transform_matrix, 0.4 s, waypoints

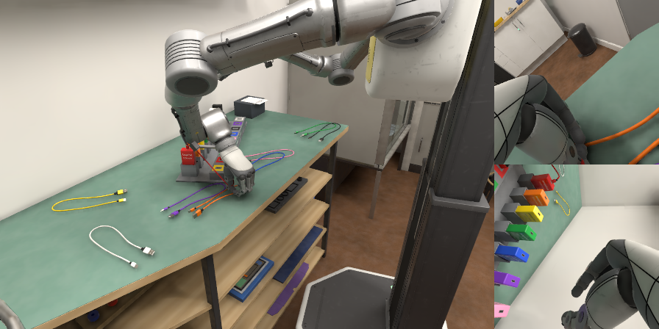R 677 -257 1078, 73 -22 -64, 29 96 0, 11, tips 15 31 135, 16 70 136, 7 47 80, -11 44 71. L 455 123 825, 0 0 -100, 91 -42 0, 0, tips 17 -31 121, 22 -43 117, 7 -47 75, -11 -44 67. Base. Camera 127 865 1373, 33 -82 -48, -94 -35 -4
right matrix: -0.617 0.289 0.732 0.677 0.185 0.957 -0.222 -0.257 -0.765 -0.001 -0.644 1.078; gripper: 0.011; thumb: 0.015 0.031 0.135; index: 0.016 0.070 0.136; middle: 0.007 0.047 0.080; ring: -0.011 0.044 0.071
left matrix: 0.422 0.906 0.003 0.455 0.906 -0.422 0.001 0.123 0.002 0.002 -1.000 0.825; gripper: 0.000; thumb: 0.017 -0.031 0.121; index: 0.022 -0.043 0.117; middle: 0.007 -0.047 0.075; ring: -0.011 -0.044 0.067
base: 0.000 0.000 0.000

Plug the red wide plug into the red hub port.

right matrix: -0.616 0.289 0.733 0.676 0.185 0.957 -0.222 -0.257 -0.766 -0.001 -0.643 1.078; index: 0.015 0.071 0.135; ring: -0.011 0.043 0.070
left matrix: 0.421 0.907 -0.001 0.451 0.907 -0.421 0.001 0.126 0.001 -0.001 -1.000 0.852; thumb: 0.020 -0.060 0.110; index: 0.026 -0.027 0.103; middle: 0.007 -0.047 0.070; ring: -0.011 -0.045 0.062
